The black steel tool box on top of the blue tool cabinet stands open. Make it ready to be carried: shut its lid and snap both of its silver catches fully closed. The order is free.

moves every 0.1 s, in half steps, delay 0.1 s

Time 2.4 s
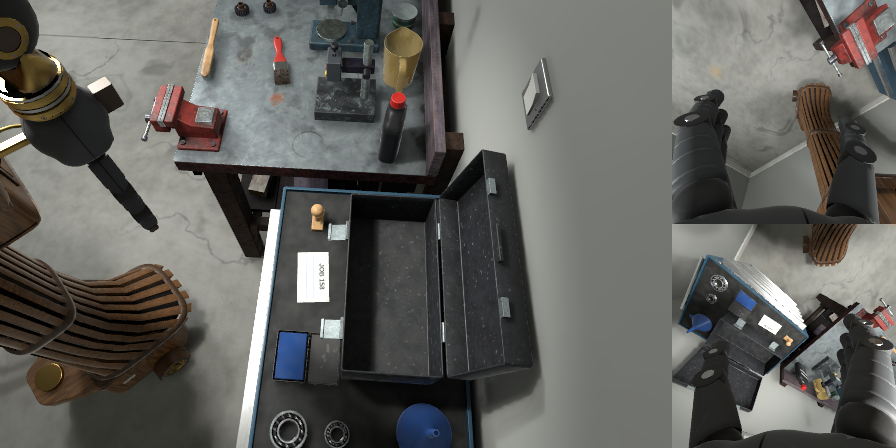C564 R434617324500600500433500575126t500425645i523574647m500574647r477574647e381585262 L320667497500600500567500425126t500576645i523426647m500426647r477426647e250573462

hold
Ri500503499r500503499
Ri500511495r500511495
Ri500517491r500517491
Ri500521487r500521487
Ri500517489r500517489
Ri500512492r500512492
Ri500508494r500508494
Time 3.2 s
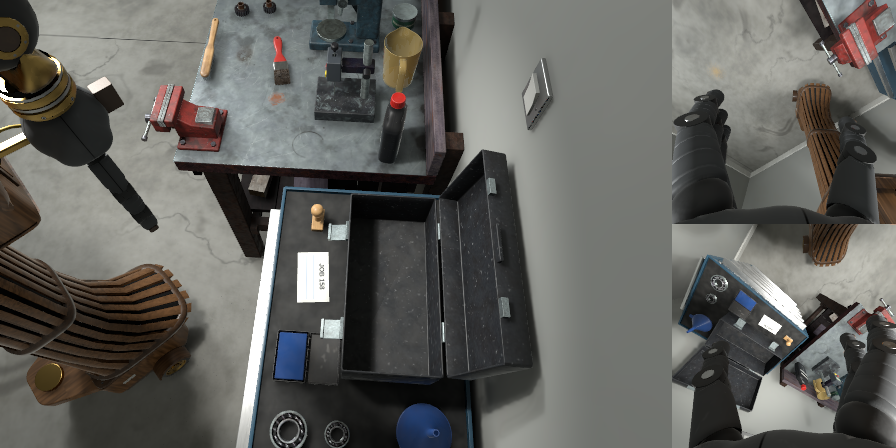C564 R434617324500600500433500575126t500424645i523595635m500574647r477595635e381585262 L320667497500600500566500425126t500576645i523426647m500426647r477426647e250573462

hold
Rt500501500m500499500
R507500506504500499500t500509500m500491500
R520502513511498498500t500512500m500488500
R538504525521498498500t500511500m500489500
R558504535529498498500t500509499m500490499
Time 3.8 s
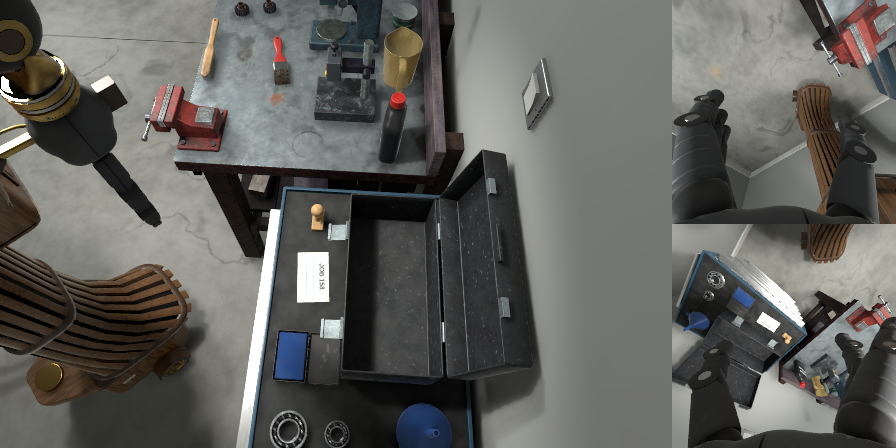C564 R436617325501600504433498574117t500431646i523602629m500566647r477602629e383586262 L320667497500600500566500425126t500576645i523426647m500426647r477426647e250573462

R574504543538498496500t500508499m500489499
R587506550544498495500t500507500m500489500
R593508551546500494500t500506500m500488500
R596510548548502494500t500507500m500487500
R596512548551504493500t500508500m500488500
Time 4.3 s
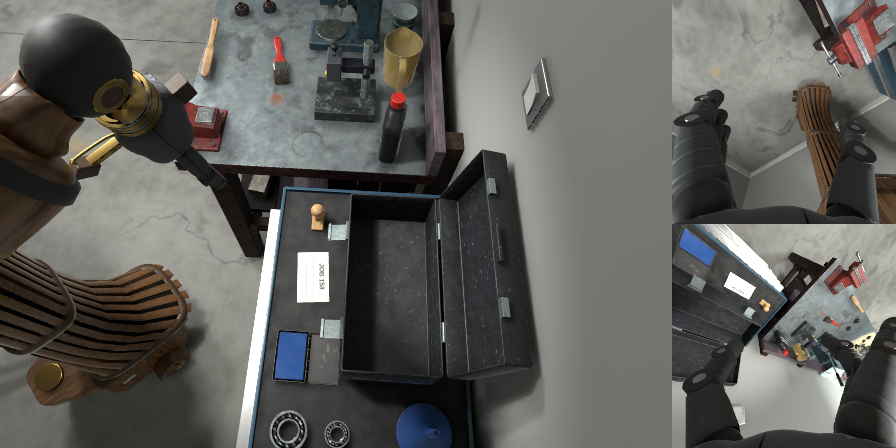C564 R457618338503592539432474568089t500442645i523602629m500550647r477602629e394593262 L320667497500600500567500425126t500576645i523426647m500426647r477426647e250573462

R596516546551508493500t500509500m500488500
R595518544551510493500t500509500m500488500
R593520541553512493500t500509500m500488500
R590522537553514493500t500509500m500495500
R583524531550516495500t500509500m500495500
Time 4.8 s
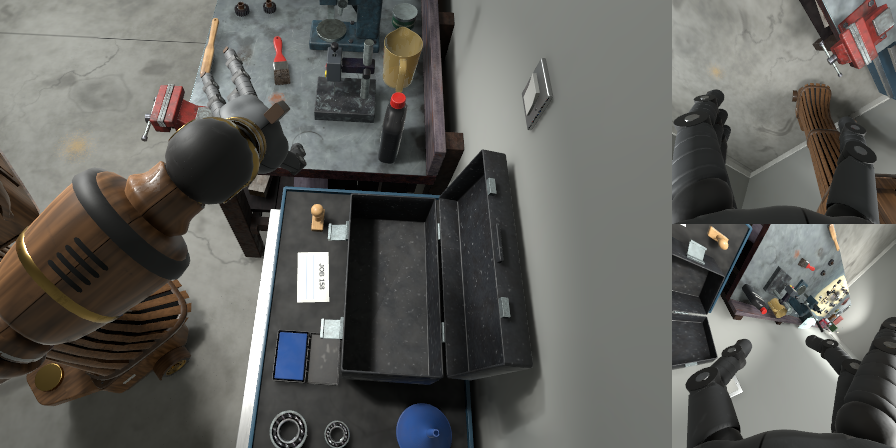C564 R483622351512564576434448554061t500453645i523602629m500532647r477602629e408608262 L320667497500600500566500425126t500576645i523426647m500426647r477426647e250573462

R578522526548518494500t500511500m500497500
R573520522548522496500t500511500
R571520514546524498500t500512500
R568520507543526499500t500503499m500493499
R566520500541530501500t500509497i500497502m500483495r500497502
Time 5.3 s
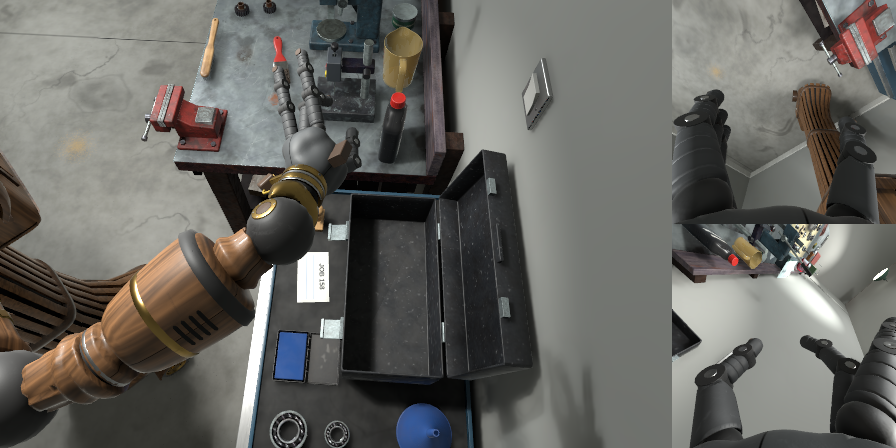C564 R505628358529524593440429537042t500467645i523602629m500527647r477602629e416628261 L320667497500600500566500425126t500576645i523426647m500426647r477426647e250573462

R563520494540532503500t500504499i500500499m500496499r500500499
R556518488534530502500t500503500i500501499m500505501r500501499e509554506
R547518484526528504500e503524505
R538516484521526505500e501532504
R539516480523528505500e502548509
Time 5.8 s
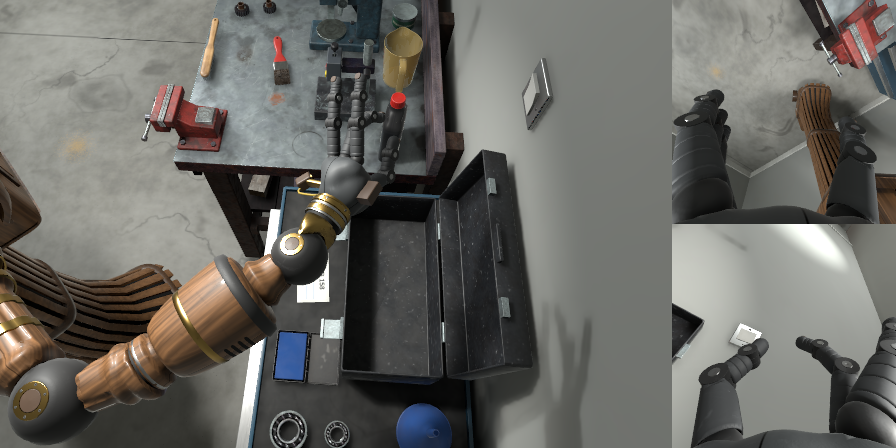C564 R522633355554495584451417527033t500473644i523603629m500523646r477603629e418645261 L320667497500600500567500425126t500576645i523426647m500426647r477426647e250574462

R547520472527532508500
R553526463526536512500
R554530461523538515500m500501500
R546530459521538517500 Le500500500
R541530456519538517500 L498500500
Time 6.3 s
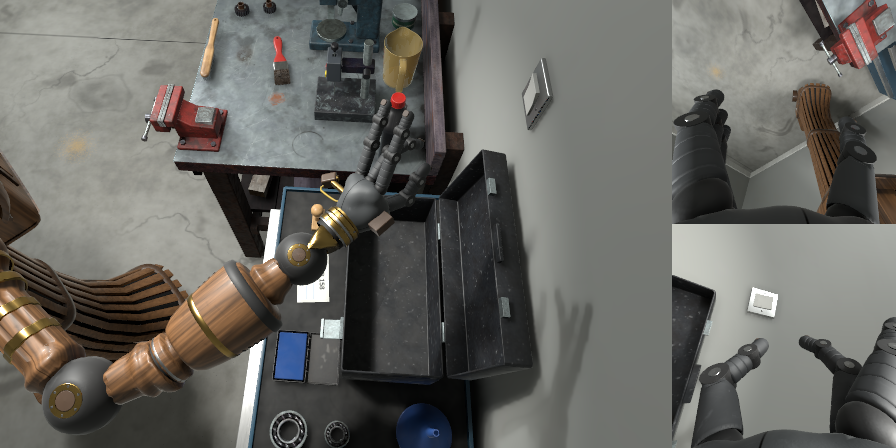C564 R536639346578485561467408519035t500472645i523603629m500525646r477603629e419659265 L320667497500600500566500425126t500576645i523426647m500426647r477426647e250573462

R537530455518538518500
R532532456516536522500
R530538459515534524500
R525538462513532525500
R518538467510530527500
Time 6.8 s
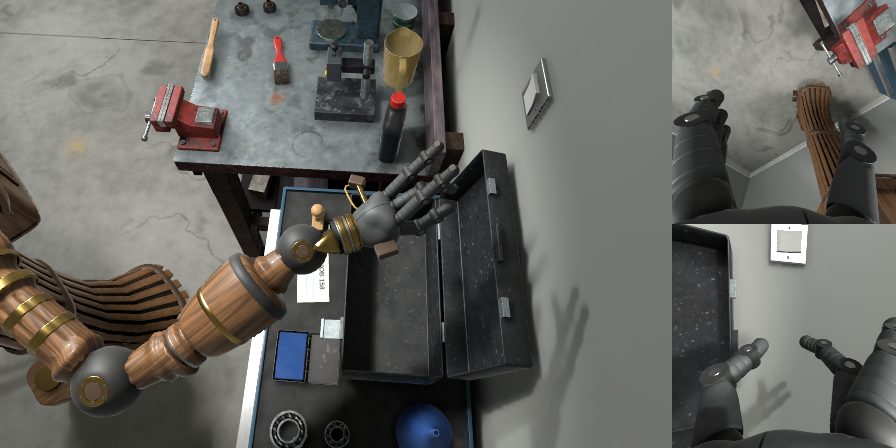C564 R546649333595494529491401511036t500472645i523603629m500526646r477603629e420671271 L320667497500600500567500425126t500576645i523426647m500426647r477426647e250573462

R513538470510528529500
R507538477510522529500
R502534484506518526500
R498526491503512521500
R497516495503508515500
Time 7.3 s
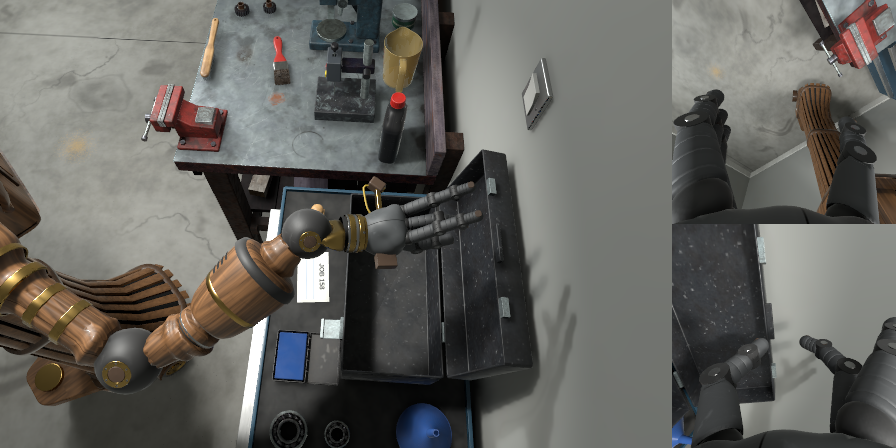C564 R550660326598518507518402501036t500472645i523603629m500526646r477603629e423677279 L320667497500600500566500425126t500576645i523426647m500426647r477426647e250573462

R497510497502504509500
hold
hold
hold
R500498500
R503500503
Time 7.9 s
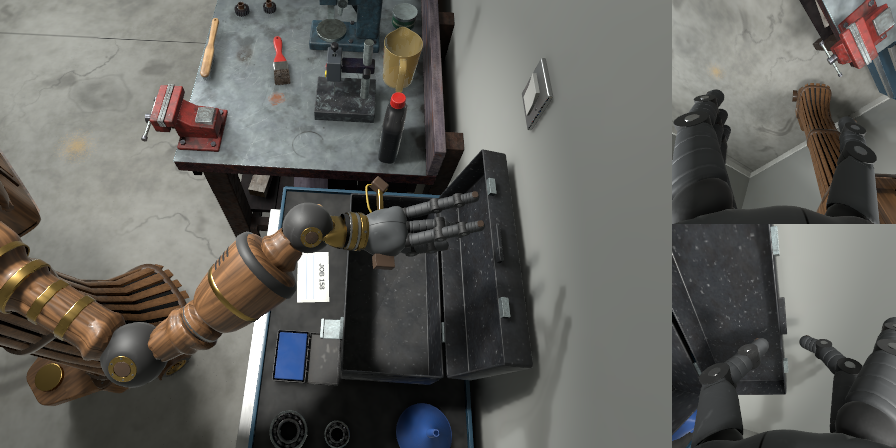C564 R549663325597526504526403499036t500472645i523603629m500526646r477603629e424678281 L320667497500600500566500425126t500576645i523426647m500426647r477426647e250573462

R520510511500502502500
R540518515499504504500
R561520512500506508500
R575518502498506508500m500499500
R576518499498506508500t500504500i500498502m500494499r500498502
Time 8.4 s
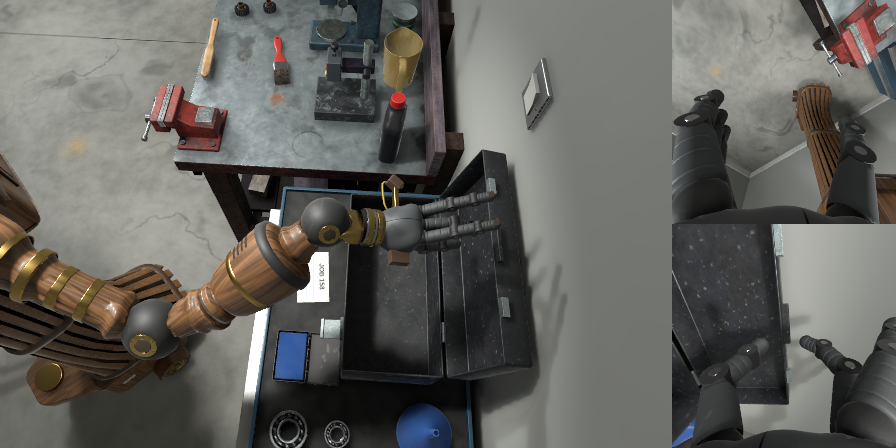C564 R557666327596529502529404498036t500472645i523603629m500526646r477603629e429682295 L320667497500600500566500425126t500576645i523426647m500426647r477426647e250573462

R570518497498506508500t500503500i500499500m500496500r500499500
R554518498498506508500m500496499
R530518492498506508500t500508498i500497502m500488497r500497502
R510514494500504508500t500502500i500503498m500499500r500503498
R496510501500504510500t500508498i500503497m500490497r500503497
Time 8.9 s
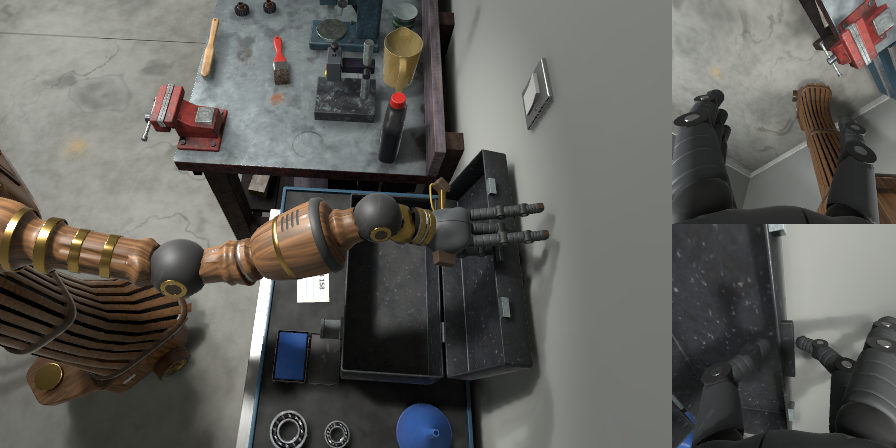C564 R574672326593537496537407498026t500476644i523598633m500520645r477598633e437672315 L320667497500600500566500425126t500576645i523426647m500426647r477426647e250573462

R480504508499502512500t500501501i500506495m500503502r500505495
R465494509499500512500t500503499i500503497m500494499r500503497
R450486503501500515500t500508497i500500499m500484494r500501499
R437482498501502515500t500511496i500495504m500479491r500497502
R425486498500502516500t500497502i500503498m500502501r500502498
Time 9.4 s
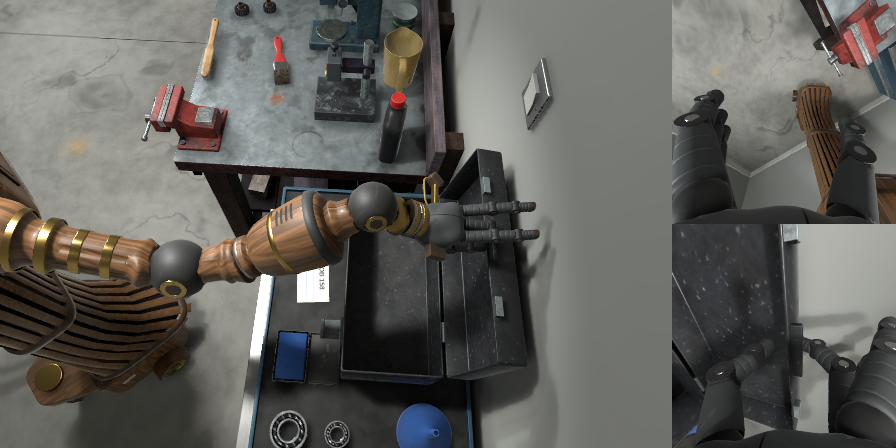C564 R567672328588547495547412497018t500482643i523600631m500518646r477597634e437674314 L320667497500600500567500425126t500576645i523426647m500426647r477426647e250573462

R416494500500502520500
R414502501499502522500m500508503r500507494
R416504502500502520500m500505501r500506495
R416510502500502510500
R415518504498504498500m500501500
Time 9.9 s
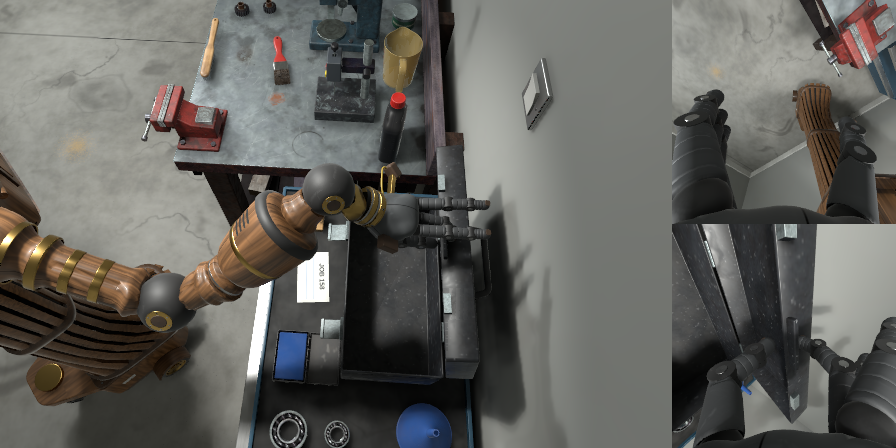C564 R545671328579561493561421497023t500480645i523602630m500521647r477596635e432679301 L320667497500600500566500425126t500576645i523426647m500426647r477426647e251573462

R420528503497506487500m500499500r500503497
R428534502496506481500m500498499
R434542504495504476500m500497499
R440548503495502474500
R444554504498502473500r500505496
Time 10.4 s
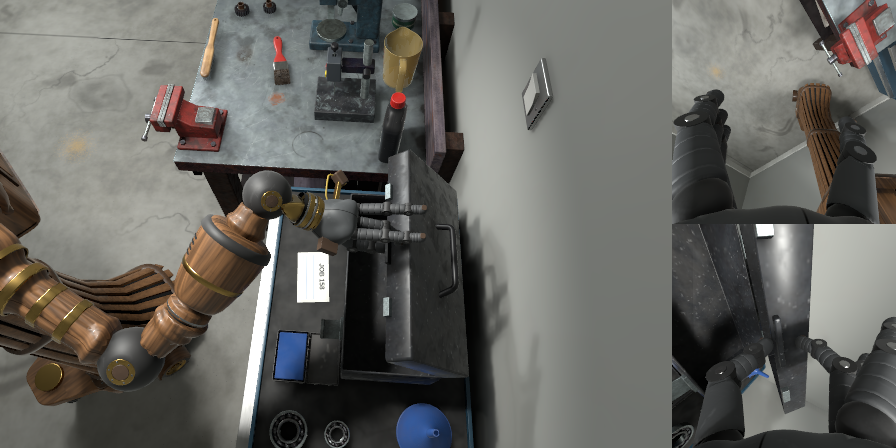C564 R524679329586550487550413497025t500478645i523602629m500521647r477595635e420681277 L320667497500600500566500425126t500576645i523426647m500426647r477426647e250573462

R446560504499502469500t500502499
R448566505499502467500 L500498500
R452570504499500469500t500503499r500504496 L498500500
R459570501498498471500r500504497 L495500497
R466562496498498471500t500503499 L495498495
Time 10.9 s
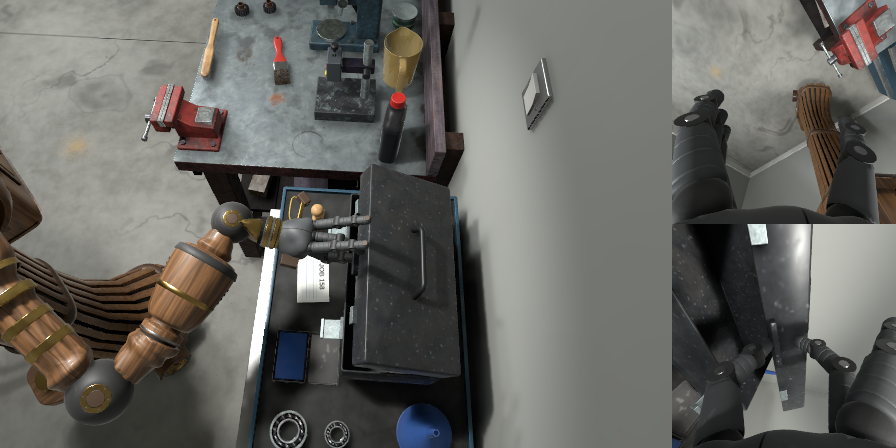C564 R510696331596524485524403498024t500478645i523602629m500519646r477600632e408687267 L320667498500600500567500426126t500576645i523426647m500426647r477426647e250573462

R474554496500500473500t500504499 L500498498
R484544497499500475500 L504498501
R492536500498498479500t500505499 L505500503
R495528503497498485500
R496520501498498491500t500505499
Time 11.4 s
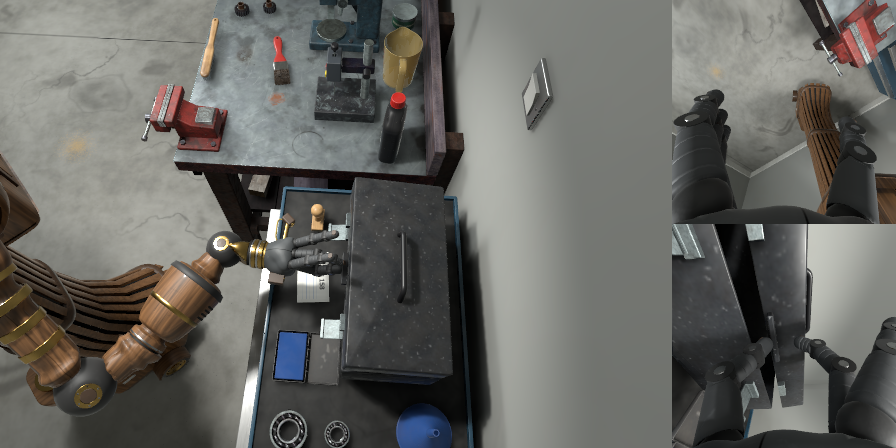C564 R504710331599501487500400499024t500478645i523602629m500519646r477602629e392706272 L320667497500600500566500425126t500576645i523426647m500426647r477426647e250573461

R496512501499498494500t500505499
R498508500
R497506497500500498500 L495498497
R496504499 L494498499
R499506504
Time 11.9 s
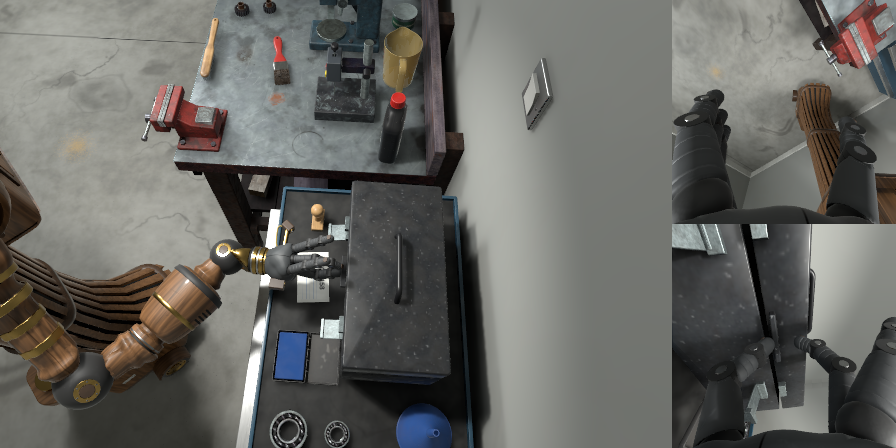C564 R503715330599495487495400500022t500480645i523602629m500519646r477603629e388710274 L320667497500600500566500425126t500576645i523426647m500426647r477426647e250573462

R503506507
R505506505
R503506503t500503499
R498506500
R497504495t500501499
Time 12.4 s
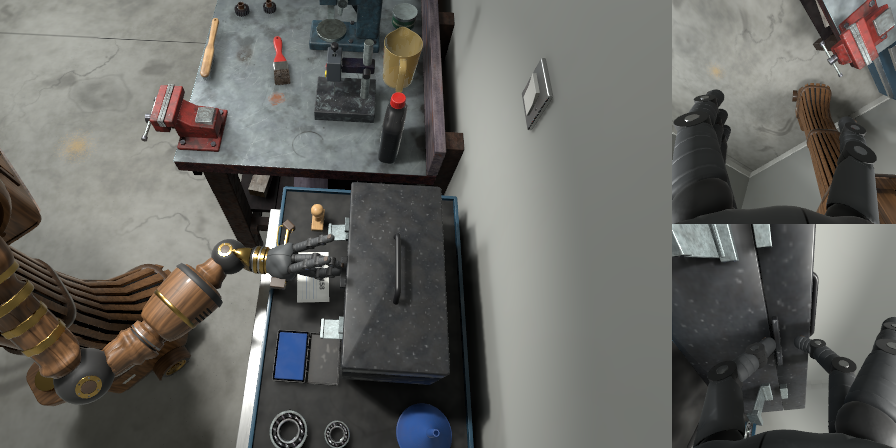C564 R503717332599495488495400500020t500481645i523602629m500519646r477603629e387712276 L320667498500600500567500426126t500576645i523426647m500426647r477426647e250573462

R499502494t500499500 L500498498
R501502496t500497501
hold
L502500502
L498498500
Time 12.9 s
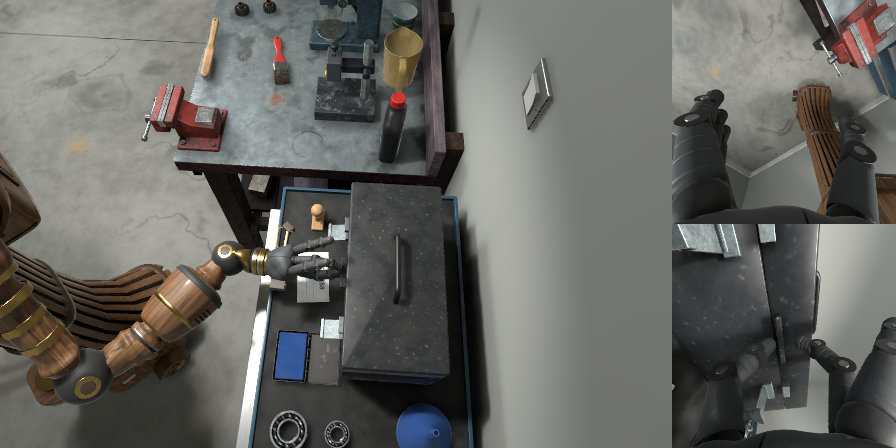C564 R503718331599495487495400500021t500481645i523602629m500519646r477603629e387712276 L320667497500600500566500425126t500576645i523426647m500426647r477426647e250573462

hold
R498500500t500496500m500503500
R489502495499500504500m500504500 L500500500
R477504493500500508500m500503500
R469510483501500513500t500494500m500506500
